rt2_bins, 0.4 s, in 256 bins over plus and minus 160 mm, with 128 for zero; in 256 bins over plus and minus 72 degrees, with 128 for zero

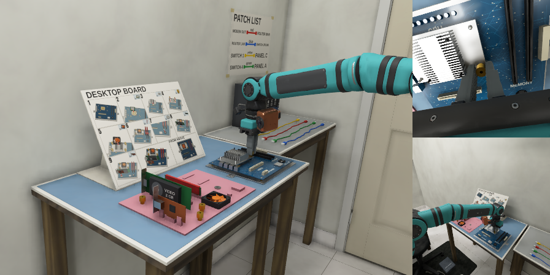R 854 -213 848, 0 0 -100, -3 -100 0, 15. Base. Camera 331 849 1225, 54 -79 -28, -82 -57 6

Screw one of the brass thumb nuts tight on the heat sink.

0 128 128 128 128 128 178 186 128 128 128
